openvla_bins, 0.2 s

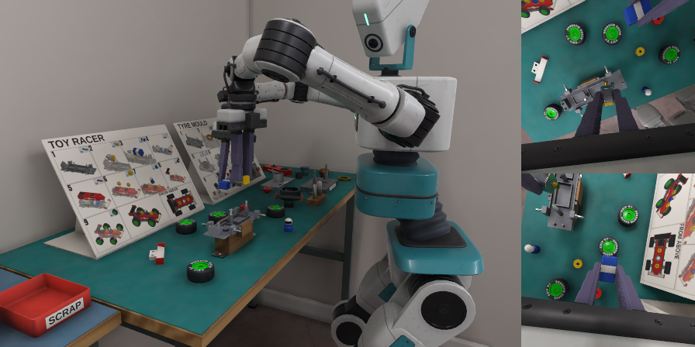R -98 17 1144, -14 99 -4, -90 -11 43, 29. L -46 5 974, -1 97 23, 67 -16 72, 23. Base. Camera 392, 1 -97 -22

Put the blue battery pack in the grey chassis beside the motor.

128 128 128 128 128 128 0 126 131 122 128 97 121 3 128 128 128
